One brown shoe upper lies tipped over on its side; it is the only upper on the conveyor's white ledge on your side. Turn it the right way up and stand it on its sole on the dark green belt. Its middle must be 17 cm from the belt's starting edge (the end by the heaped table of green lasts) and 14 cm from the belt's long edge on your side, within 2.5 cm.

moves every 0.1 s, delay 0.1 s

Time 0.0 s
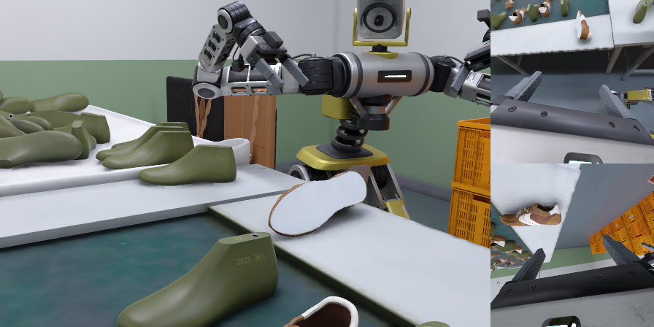C513 R531524535562567460554501584110e479527614 L637522548445562444456535583110e710541602

hold
R500501499499499501500
R501503497498498503500
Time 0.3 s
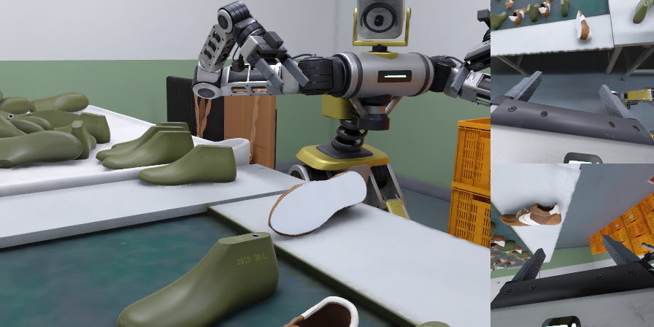C513 R531524535562567459554502584110e479527614 L637522548445562444456535583110e710541602

R502507492497497506500
R502511487495495510500
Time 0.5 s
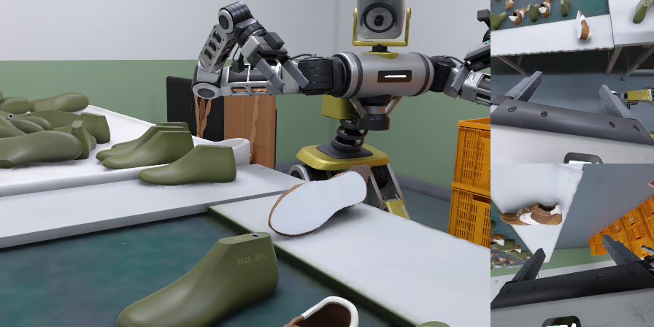C513 R532525533560569459552506585110e478526613 L637522548445562444456535583110e710541602

R502514484493493513500
R503514482492492514500
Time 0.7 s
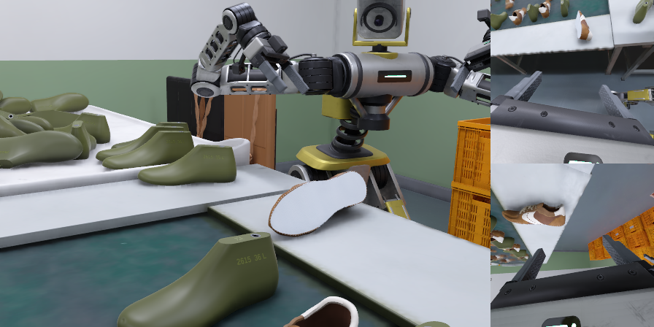C513 R532528530555573459546515588110e477525610 L637522548445562444456535583110e710541602

R503514481492492514500
R503514481492493514500
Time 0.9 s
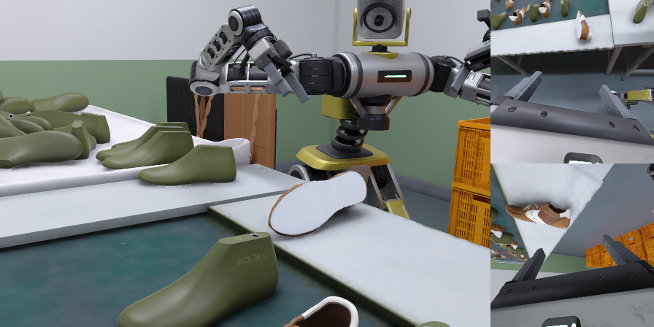C513 R533531526550576458538525589110e477524606 L637522548445562444456535583110e710541602

R502513481492493514500
R502512481492493513500
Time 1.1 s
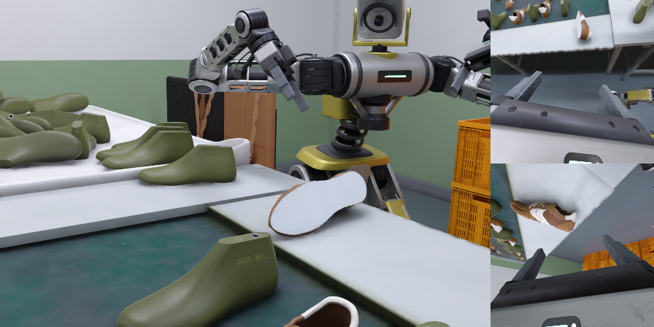C513 R533534521544578456530534589110e476522602 L637522548445562444456535583110e710541602

R503513480492493513500
R503513481492492514474
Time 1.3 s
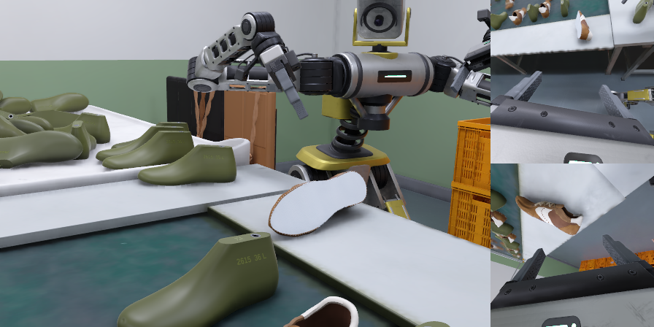C513 R534537517538580453522541588110e476521598 L637522548445562444456535583110e710541602

R502513481492492514500
R502512481492493514500
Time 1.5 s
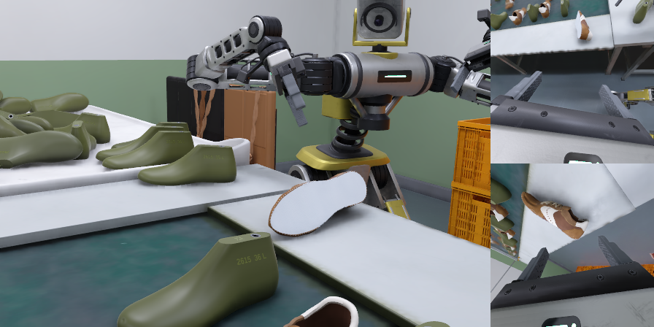C513 R534540513532581451511548587084e476520595 L637522548445562444456535583110e710541602

R503513481492493514500e500499483
R503513482492493513500e501500484
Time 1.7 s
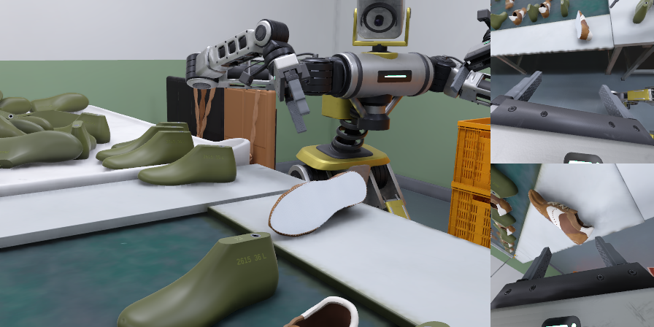C513 R535543509526581448501554584084e476519591 L637522548445562444456535583110e710541602

R503513483492493513500e501499486
R503514484492492514500
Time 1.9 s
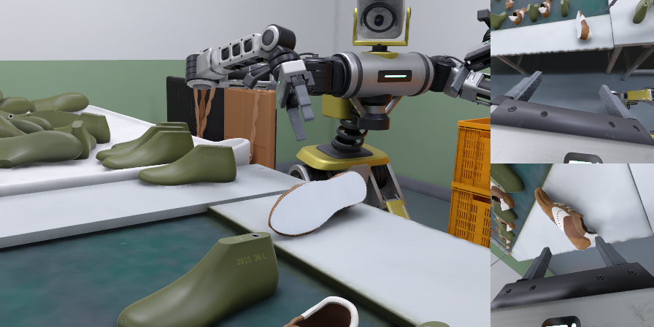C513 R535546505521580444491559580084e476519587 L637522548445562444456535583110e710541602

R503515485492492514500
R504514486492493514500
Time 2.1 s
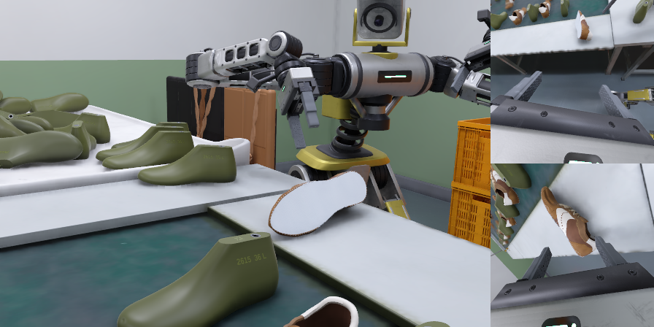C513 R536549501516579441479562576084e477518584 L637522548445562444456535583110e710541602

R503515487492493514500
R504516489492493513500
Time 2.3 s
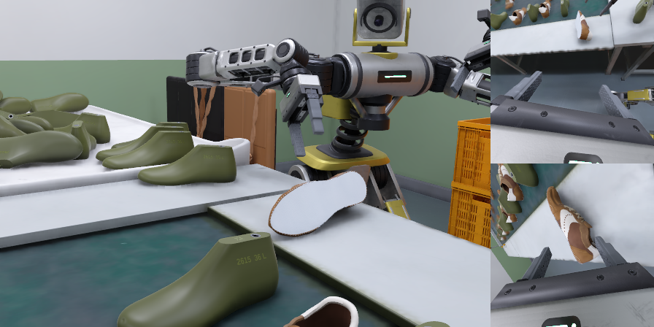C513 R537553498511577437468563571084e477518581 L637522548445562444456535583110e710541602

R504514491493494511500
R503512494494495509500
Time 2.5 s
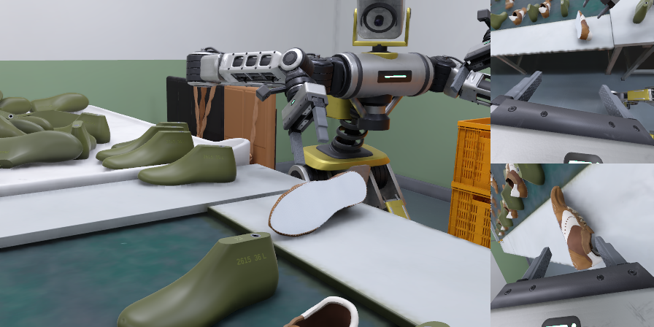C513 R538556496508574433459563565084e478518579 L637522548445562444456535583110e710541602

R502509496496496507500
R502505498498498504500
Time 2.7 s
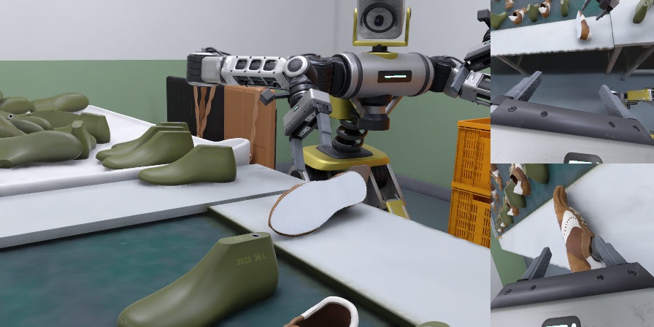C513 R538558495506572431453563562084e478518578 L637522548445562444456535583110e710541602

R501503499499499502500
hold
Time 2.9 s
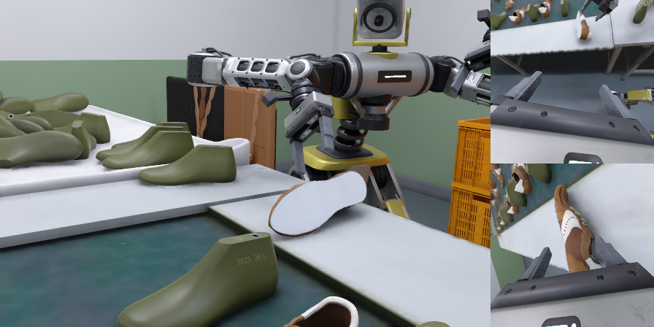C513 R539559495505572430452563561084e478518577 L637522548445562444456535583110e710541602

hold
R500501500
R502505499
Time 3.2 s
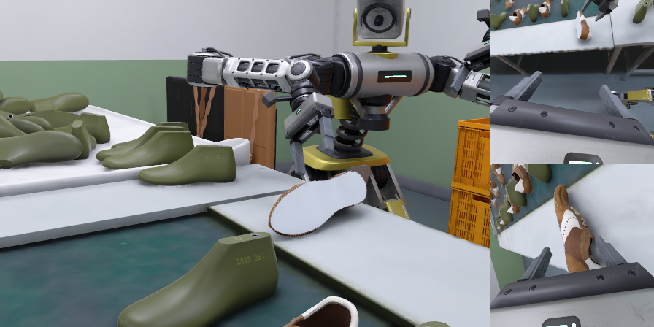C513 R538559495505572430452563561084e478518577 L637522548445562444456535583110e710541602

R506512497
R512521493
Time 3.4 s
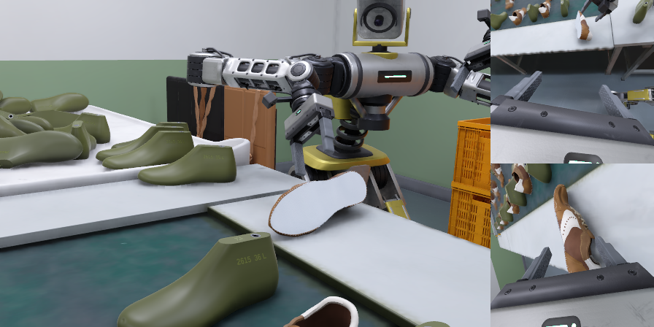C513 R539560495505571430452563561084e479518575 L637522548445562444456535583110e710541602

R515526489
R514524489
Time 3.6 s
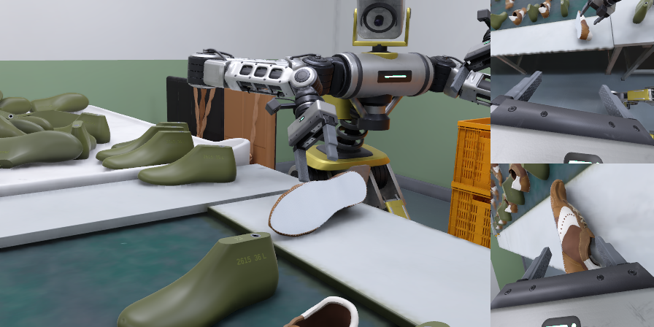C513 R542565493505572430452563561084e481519570 L637522548445562444456535583110e710541602

R511519491
R508513494
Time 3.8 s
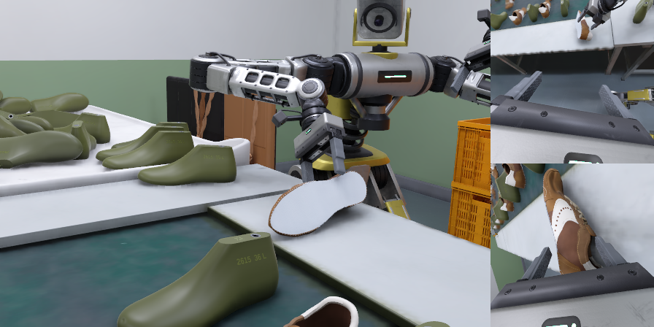C513 R545570490505572430452563561084e482521566 L637522548445562444456535583110e710541602

R505508496
hold
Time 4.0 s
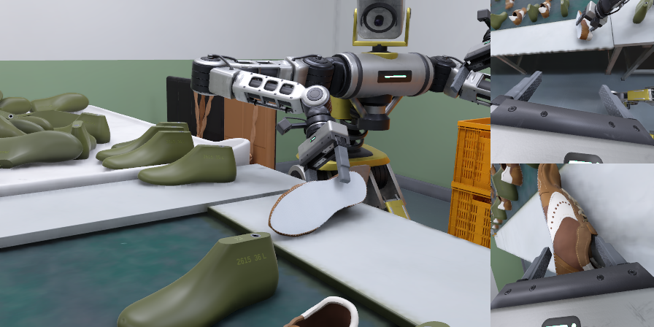C513 R546573489505572430452563561084e483521564 L637522548445562444456535583110e710541602

hold
R500500500500500500460
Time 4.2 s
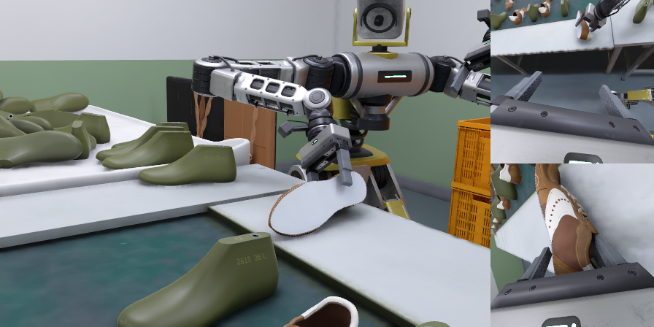C513 R547573489505572430452563561084e483521564 L637522548445562444456535583110e710541602

R500500500500500500460
R500500500500500500460
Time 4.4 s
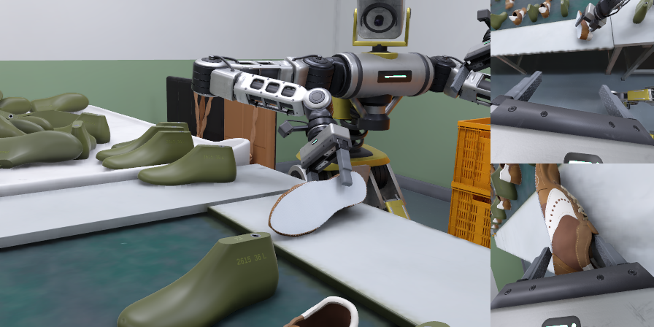C513 R547573489505571430452563561064e483521564 L637522548445562444456535583110e710541602

R500500501500500500490
R500501500501500500490
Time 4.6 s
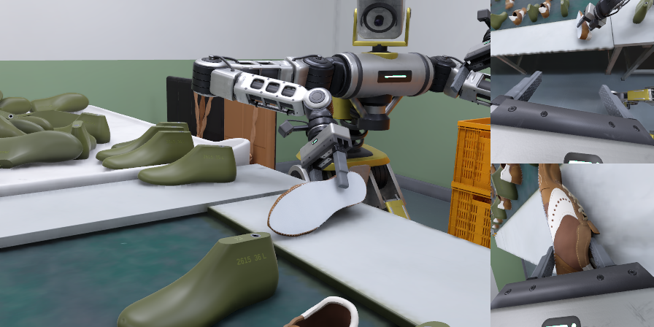C513 R547573489505571430451563561058e483521564 L637522548445562444456535583110e710541602

R500501500501500500490
R500500500500500500490
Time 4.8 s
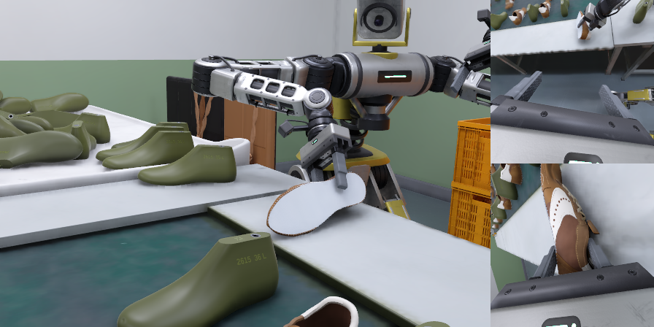C513 R547573489505572430451563561054e483521564 L637522548445562444456535583110e710541602

R500500500500500500490
R500500500500500500490
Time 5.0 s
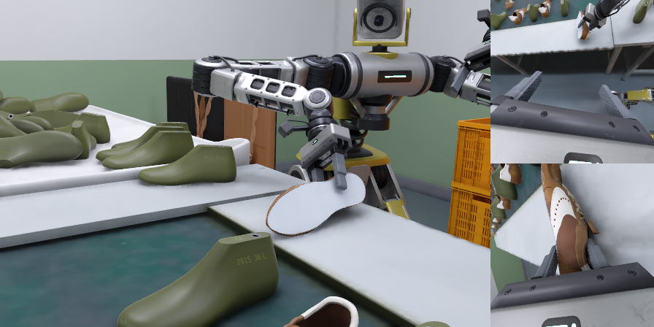C513 R547573489505571430451563561049e483521564 L637522548445562444456535583110e710541602

R500500500500500500490
R500500500500500500490
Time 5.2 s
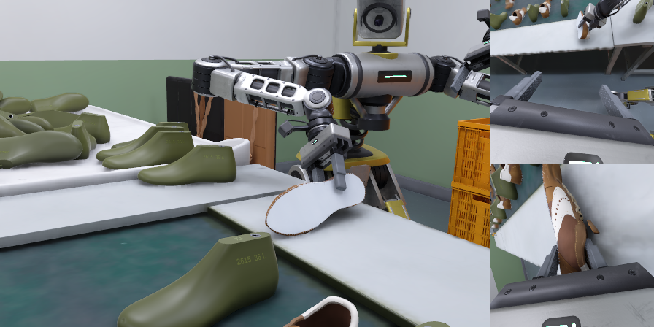C513 R547573489505571430451563561046e483521564 L637522548445562444456535583110e710541602

R500500500500500500490
R500500500500500500490
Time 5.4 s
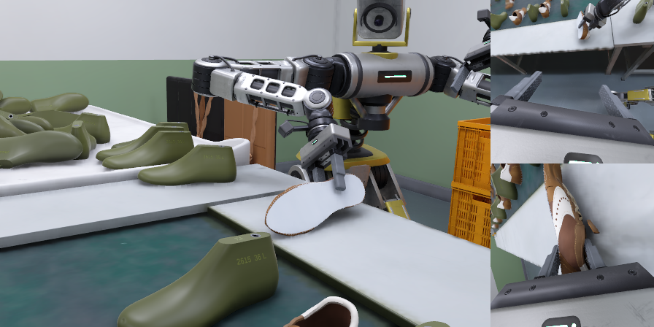C513 R547573489505571430451563561043e483521564 L637522548445562444456535583110e710541602

R500500500501500500490
R500500500501500500490
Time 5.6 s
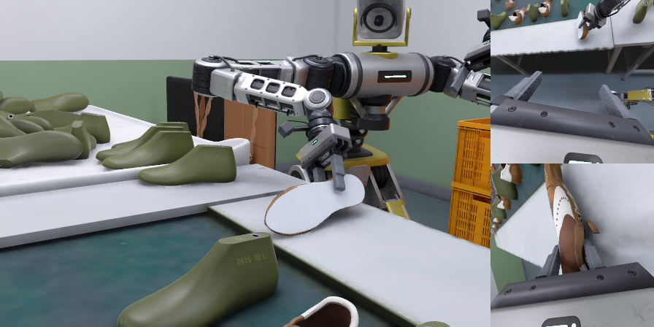C513 R547573489505571430451563561040e483521564 L637522548445562444456535583110e710541602

hold
hold
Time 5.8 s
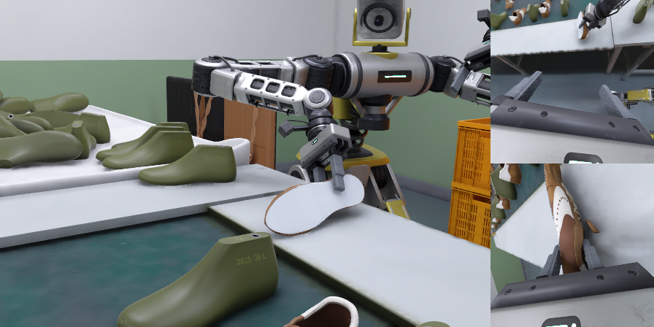C513 R547573489505572431451562561039e483521564 L637522548445562444456535583110e710541602

R498496499501500502496
R495493498503499504500
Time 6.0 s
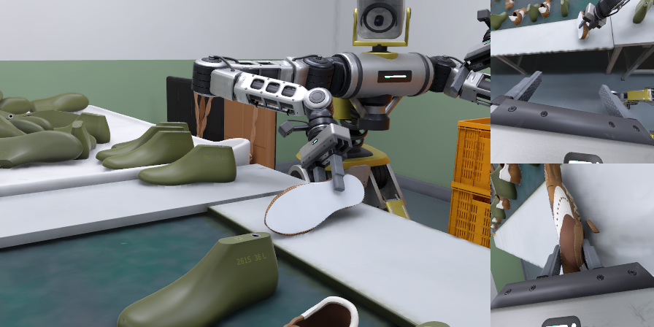C513 R547573489504572431451562561038e483522563 L637522548445562444456535583110e710541602

R489489495506498509500
R483486492508497513500
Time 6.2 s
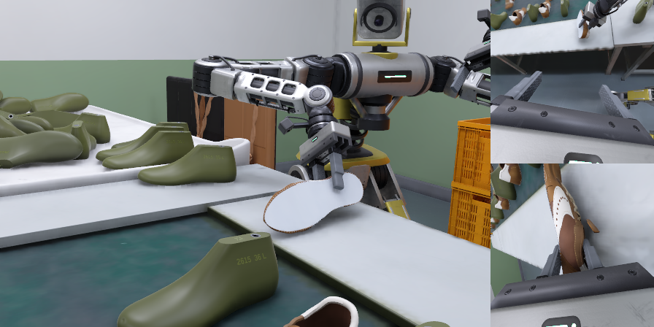C513 R545572488502574433448558563040e484522563 L637522548445562444456535583110e710541602

R479486491510496515505
R475489489510496516500
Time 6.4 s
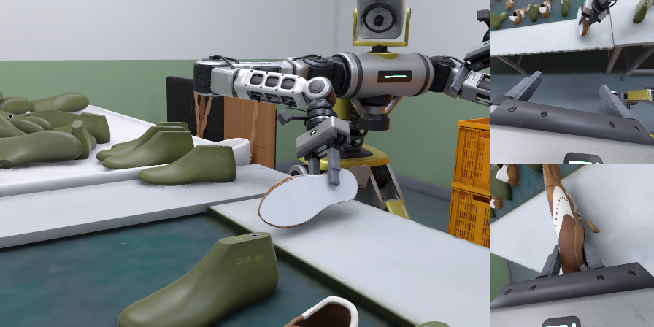C513 R541568486496579439440547565040e484522561 L637522548445562444456535583110e710541602

R473492488510496516505
R472494487510496516500
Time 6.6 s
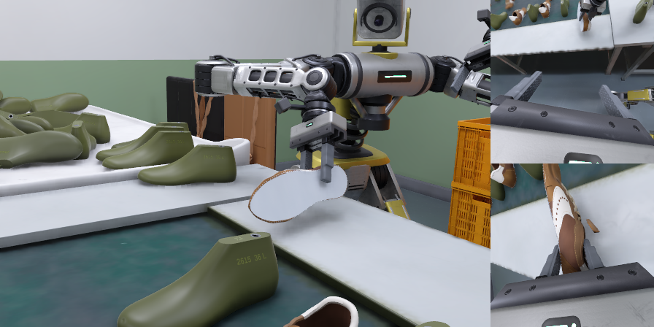C513 R535566484488583445433534566040e486522558 L637522548445562444456535583110e710541602

R472496487510496516500
R471498486510497516505
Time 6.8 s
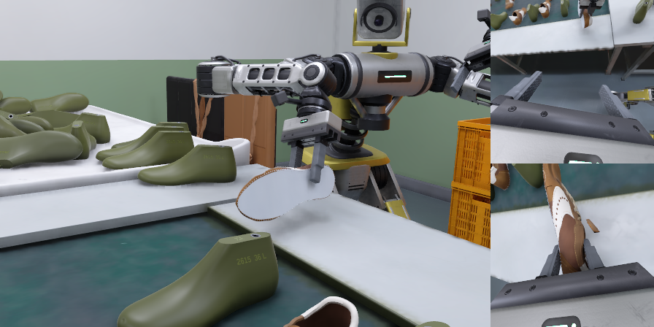C513 R529565481480585451428521566041e487523556 L637522548445562444456535583110e710541602

R470499486510497516500
R470500486510496516500
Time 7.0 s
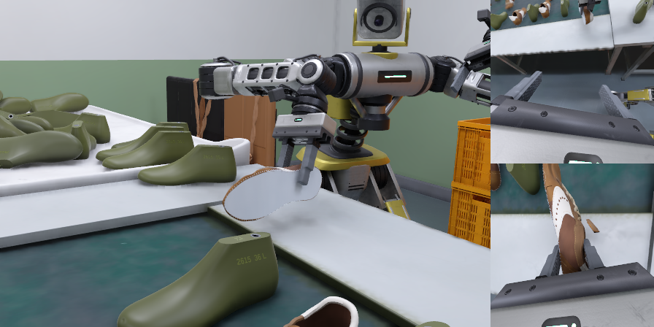C513 R522565478471586458425506566041e490524553 L637522548445562444456535583110e710541602

R470501486510496516500
R470502485510496516500e510500487
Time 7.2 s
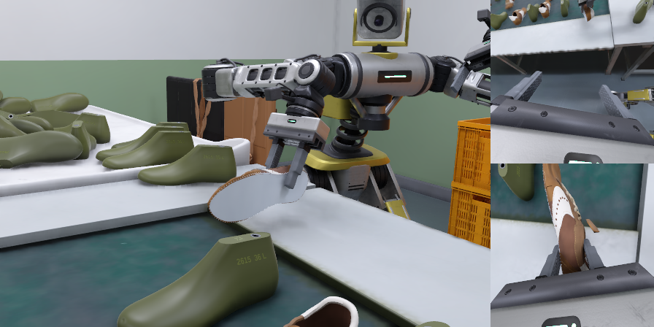C513 R516565475462585464423492563041e492524550 L637522548445562444456535583110e710541602

R470503485509496516500e511500486
R470503485509496516505e511501487
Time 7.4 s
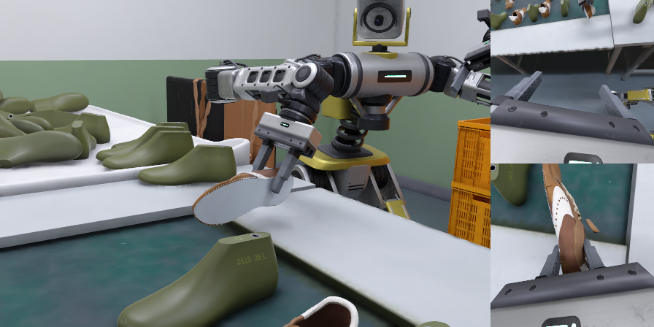C513 R509566472453583469423478560041e494524547 L637522548445562444456535583110e710541602

R470505486510496516500
R471507485510496516500
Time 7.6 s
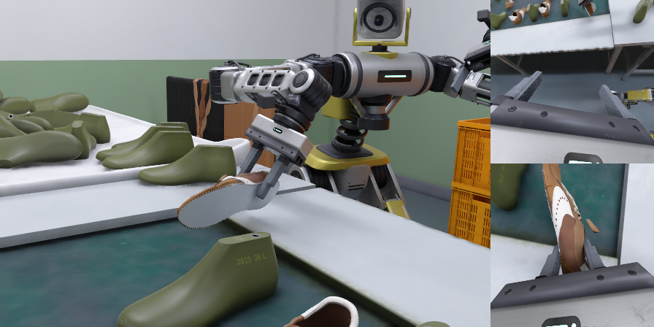C513 R502567469444579474425464555041e497525544 L637522548445562444456535583110e710541602

R471509485510496516500
R471511485510496516500
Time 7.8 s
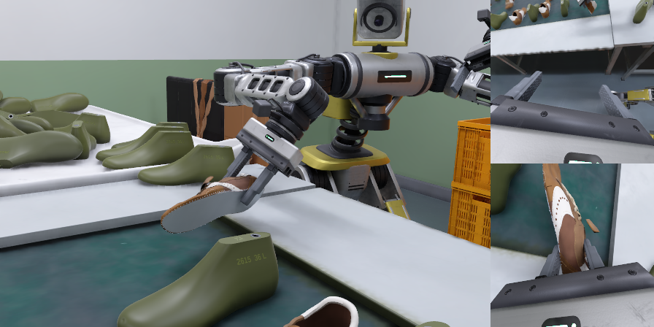C513 R496569466436573479428451550041e500526541 L637522548445562444456535583110e710541602

R472515486509496516500
R475518487508496515500
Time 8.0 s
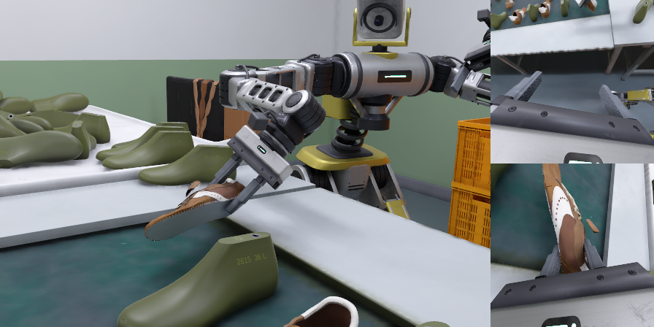C513 R489571462428567483433439543041e503528538 L637522548445562444456535583110e710541602

R482518490507497511500
R488516494504498507500
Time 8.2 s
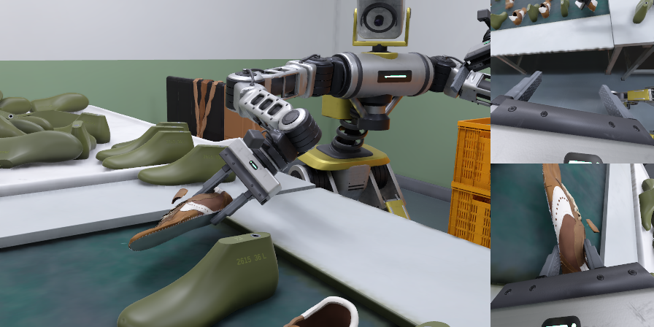C513 R484575460421560485439430537041e507530536 L637522548445562444456535583110e710541602

R494511497502499504500
R498506498
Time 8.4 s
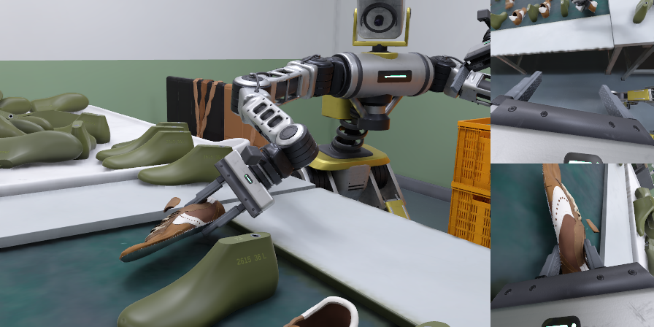C513 R482578459419557486442426534041e508531535 L637522548445562444456535583110e710541602

hold
hold
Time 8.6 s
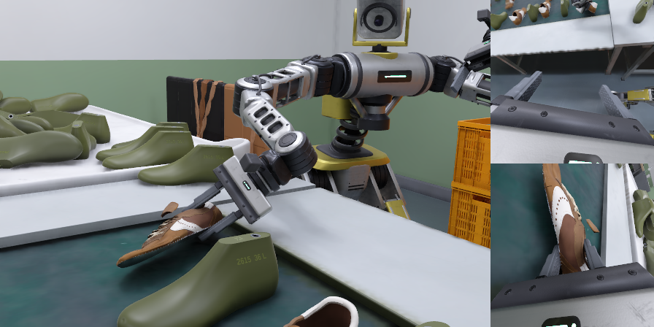C513 R482579459419557486442426534041e509531534 L637522548445562444456535583110e710541602

hold
R500500500500500501525
hold
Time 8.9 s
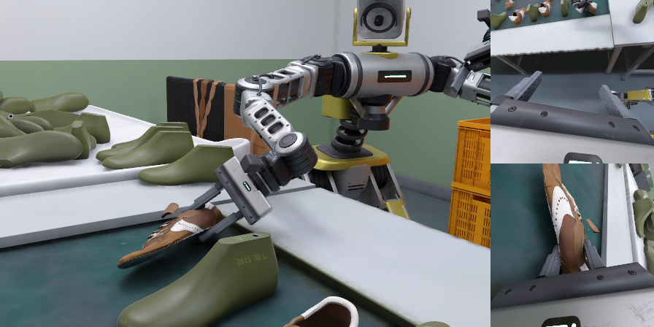C513 R482579459419557486442426534041e509531534 L637522548445562444456535583110e710541602

hold
hold
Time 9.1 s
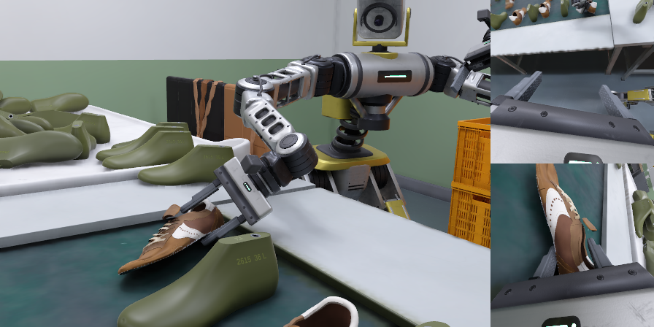C513 R482579458418556486443425534066e509532534 L637522548445562444456535583110e710541602

R501500500
R505500498
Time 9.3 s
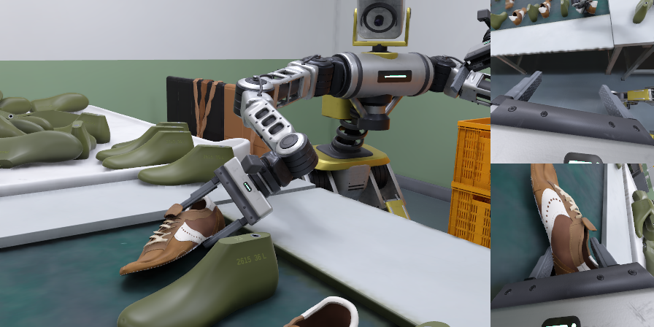C513 R482579459418556486443425534066e509532534 L637522548445562444456535583110e710541602

R509499495500500500504
R513498493
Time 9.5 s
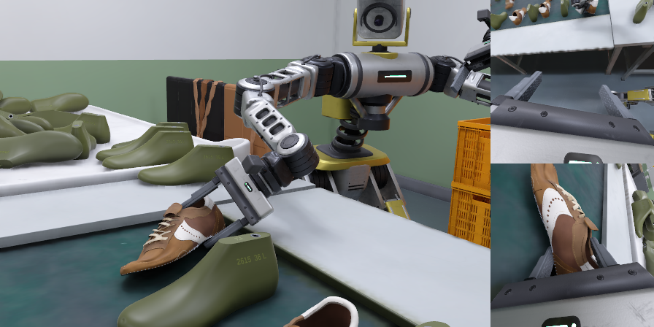C513 R483579458418556486443425534070e511532533 L637522548445562444456535583110e710541602

R516494491500500499516
R518486491
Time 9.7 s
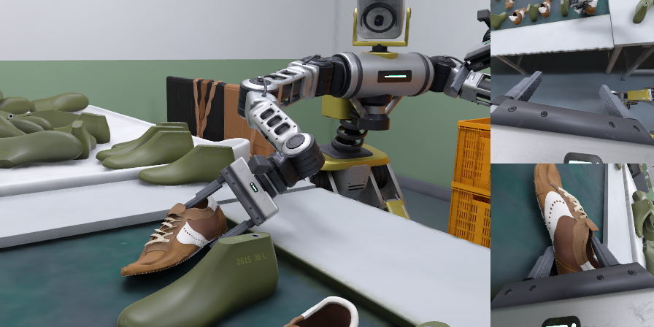C513 R485578457418555487444424534083e513532532 L637522549445562444456535583110e710541602

R523479487500499500524
R522465489
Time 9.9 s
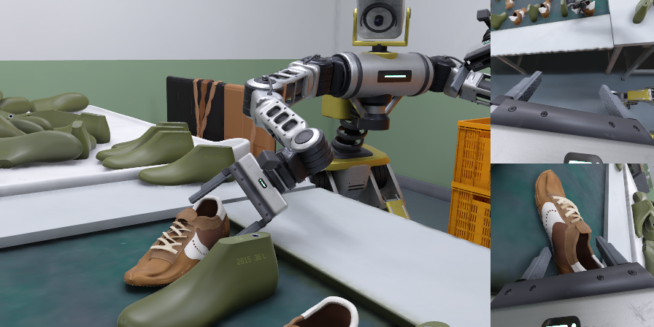C513 R490575454419557486442426534101e517530530 L637522548445562444456535583110e710541602

R521459490e515480492
R518459490e516476492
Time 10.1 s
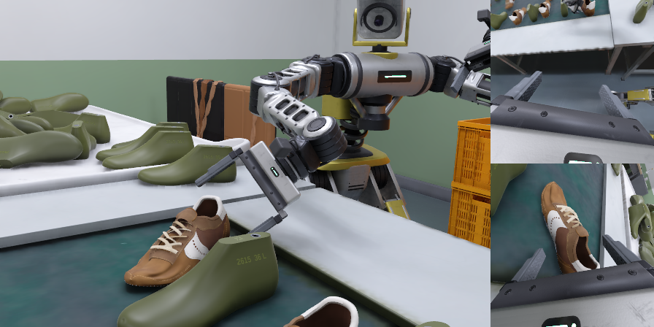C513 R495567451419556485442425534110e520526528 L637522548445562444456535583110e710541602

R513465492e515480495
R509475495e511487496
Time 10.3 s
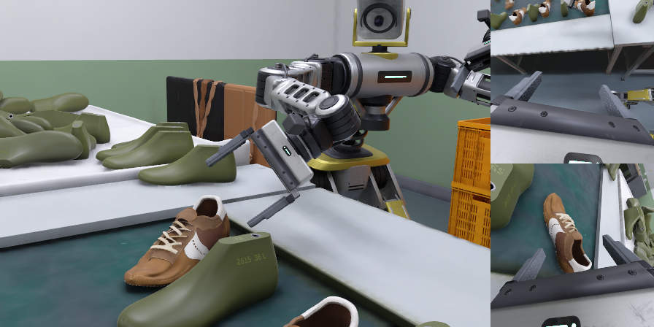C513 R499558449419556485442425534110e523521526 L637522548445562444456535583110e710541602

R504487498
hold
